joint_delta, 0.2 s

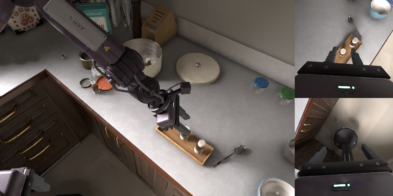R joints 157 13 -112 121 -46 52 -153, 307 15 272, 0 0 -100, 0 -100 0, 110. L joints -52 134 27 102 -23 -7 132, 631 279 103, 62 -11 -78, -16 -99 1, 44. Torso joints 775. Camera 498 -16 645, 3 60 -80, 100 -6 -1

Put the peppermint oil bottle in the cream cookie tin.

R500500499499500500499500 L476506500489514489495500
